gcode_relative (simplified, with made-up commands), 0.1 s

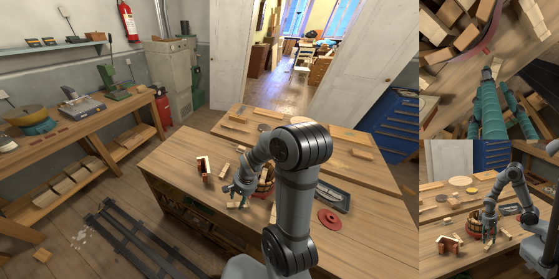R 375 239 66, 0 1 -100, 1 -100 -1, 56. Base. Camera 13 209 762, 66 36 -66, 48 -88 0

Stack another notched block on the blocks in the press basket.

G91 G1 X-0.3 Y-0.1 Z-7.4
